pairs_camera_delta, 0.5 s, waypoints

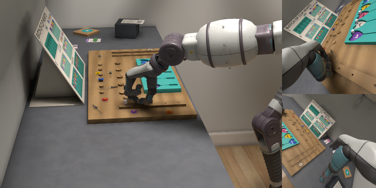R -11 -480 2154, 0 92 40, -88 19 -43, 119, tips 21 -14 152, 30 130 154, 6 130 155. L -12 32 1600, -13 94 32, 82 28 -49, 0, tips 24 -43 133, 27 -71 135, 9 -54 82. Camera 696, 0 -92 -40

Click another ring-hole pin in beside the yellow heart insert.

R: position x=+0 y=+0 z=+0 | L: position x=-1 y=-29 z=-7 rotation rx=-0.2 ry=-0.1 rz=-0.1 grip=+1 thumb thumb_x=+1 thumb_y=-2 thumb_z=-1 index index_x=+0 index_y=+3 index_z=-2 middle middle_x=+0 middle_y=-2 middle_z=-4
